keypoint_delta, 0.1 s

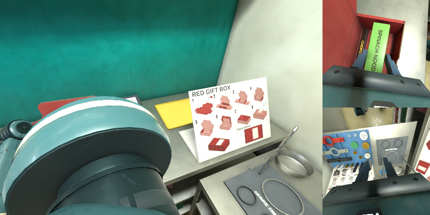R 347 264 46, 8 100 4, -46 0 89, 40. L -306 451 328, 49 82 29, 30 16 -94, 51. Base. Head 63 35. Camera 519, 0 58 81, 100 0 0

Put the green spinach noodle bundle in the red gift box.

R500500500 L500518500497498509503501491 B500500500
